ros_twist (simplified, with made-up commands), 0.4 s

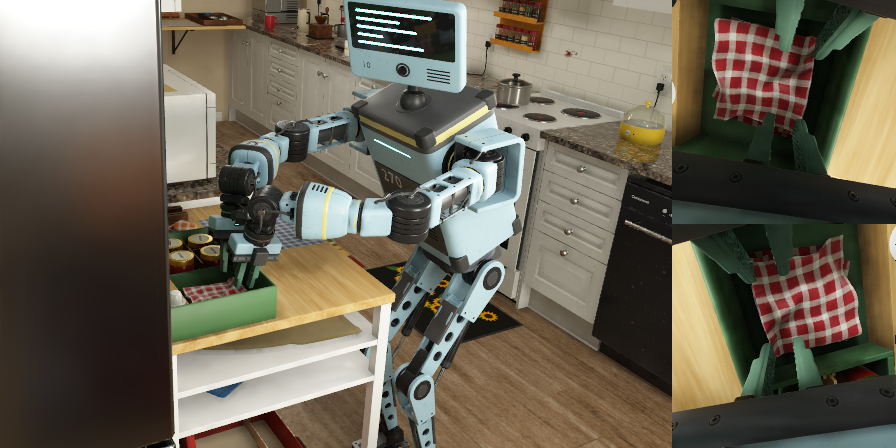R 656 66 70, 16 19 -97, 99 -1 16, 22. L 658 153 70, 16 -20 -97, -99 2 -16, 22. Base. Camera 1272 1506 848, -49 -78 -39, -86 51 6

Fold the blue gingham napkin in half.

right_twist: {linear: {x: 0.000, y: 0.000, z: 0.019}, angular: {x: 0.00, y: 0.00, z: 0.00}}
right_gripper: {position: 0.022}
left_twist: {linear: {x: 0.000, y: 0.001, z: 0.021}, angular: {x: 0.00, y: 0.00, z: 0.00}}
left_gripper: {position: 0.022}
cmd_vel: {linear: {x: 0.000, y: 0.000}, angular: {z: 0.000}}
